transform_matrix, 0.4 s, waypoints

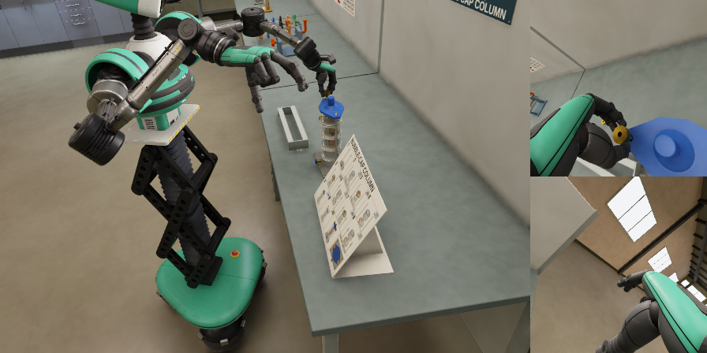R 553 -405 1399, 47 -24 -85, 86 -8 51, 96, tips 15 -10 123, 24 103 125, 6 103 125, -10 40 66, -22 39 59. L 535 291 1091, -2 -2 -100, -47 -88 3, 22, tips 15 -28 124, 24 -65 125, 6 -65 125, -10 -43 56, -22 -42 51. Base. Camera 765 -1127 1740, -28 76 -58, 96 27 -11
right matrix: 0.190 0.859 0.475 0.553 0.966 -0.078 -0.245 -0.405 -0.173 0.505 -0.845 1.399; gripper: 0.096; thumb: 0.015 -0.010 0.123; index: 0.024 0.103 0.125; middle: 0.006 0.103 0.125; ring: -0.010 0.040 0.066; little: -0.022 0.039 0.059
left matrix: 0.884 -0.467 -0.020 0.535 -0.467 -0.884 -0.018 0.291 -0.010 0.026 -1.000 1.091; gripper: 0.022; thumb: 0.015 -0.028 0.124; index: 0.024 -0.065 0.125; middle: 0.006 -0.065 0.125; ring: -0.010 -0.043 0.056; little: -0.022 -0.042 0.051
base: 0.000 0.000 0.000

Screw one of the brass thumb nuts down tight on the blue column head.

right matrix: 0.189 0.863 0.468 0.552 0.966 -0.077 -0.247 -0.405 -0.177 0.499 -0.848 1.399; gripper: 0.095; thumb: 0.015 -0.009 0.124; little: -0.021 0.039 0.059
left matrix: 0.795 -0.607 -0.021 0.535 -0.607 -0.794 -0.024 0.290 -0.002 0.032 -0.999 1.078; gripper: 0.008; thumb: 0.016 -0.038 0.122; index: 0.022 -0.059 0.124; middle: 0.006 -0.061 0.124; ring: -0.011 -0.043 0.056; little: -0.021 -0.042 0.051
